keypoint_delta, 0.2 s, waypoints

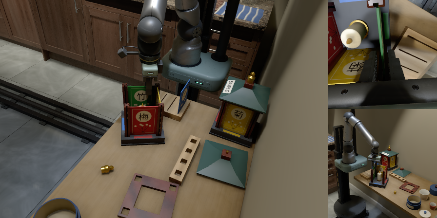R -14 539 726, 1 100 0, -13 0 99, 17. Camera 686, 5 65 76, 100 -8 0

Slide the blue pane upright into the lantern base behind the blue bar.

R500495500500500500500500500
